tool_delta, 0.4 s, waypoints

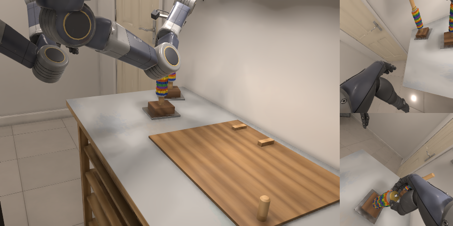R -14 251 1258, 0 100 0, -48 0 87, 25, tips 16 27 124, 24 67 125, 6 67 125, -10 40 65, -21 39 59. L -411 261 1269, 0 100 0, -41 0 -91, 96, tips 15 12 123, 21 -106 124, 4 -106 125, -13 -107 122, -28 -104 102. Base. Camera 501, 2 37 93, 100 -5 0

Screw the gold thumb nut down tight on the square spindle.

R502500499501500587485t500513496i499493498m500494498r500500496l501500496 L500501500500500500500 B500500500
